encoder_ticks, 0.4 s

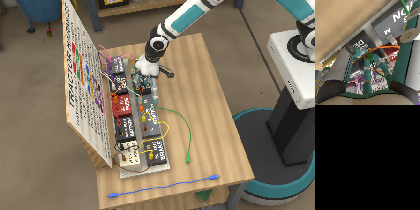R joints 10 39 98 9 24 -17, 695 -95 76, 34 0 -94, 94 0 34, 19, tips 0 -18 147, 113 -37 129, 11 14 146, -11 14 147, -113 -36 129. Torso joints 745. Base. Camera 731 747 1171, -6 -55 -84, -98 18 -5
2160,2489,3165,2146,2316,1855,19,0,-18,147,113,-37,129,11,14,146,-11,14,147,-113,-36,129,745,0,0,2048

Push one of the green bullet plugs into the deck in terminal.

2160,2493,3157,2145,2319,1857,5,0,-17,147,113,-36,129,-9,12,138,8,9,138,-113,-36,129,745,0,0,2048
